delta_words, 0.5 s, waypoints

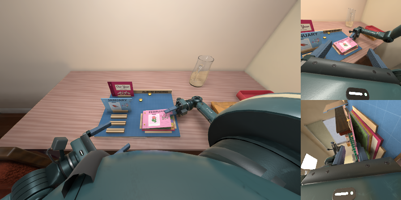R 99 496 357, -93 14 -34, 14 99 0, 35. L -122 349 156, 68 20 70, 72 -1 -70, 110. Base. Head -27 46. Camera 1332, 0 72 69, 100 0 0

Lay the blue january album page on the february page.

R right 44 up 4 away 17 tipaway 1 open 3 B500500500 E501500
